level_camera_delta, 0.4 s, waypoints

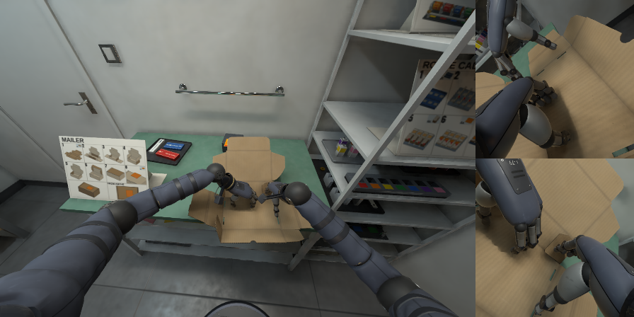R 146 588 384, 0 100 0, -17 0 99, 96, tips 15 -12 123, 21 100 126, 4 106 126, -13 107 122, -28 104 102. L 24 624 390, 1 100 1, -100 1 0, 63, tips 15 -8 124, 21 -86 125, 4 -86 125, -13 -86 122, -28 -88 109. Base. Head 5 42. Camera 1441, 0 66 75, 100 0 0

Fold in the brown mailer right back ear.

R494507509500500500500t500500500i499504499m500500500l501500500 L498513499499500501501t498498501i499501501m500495501l500500500
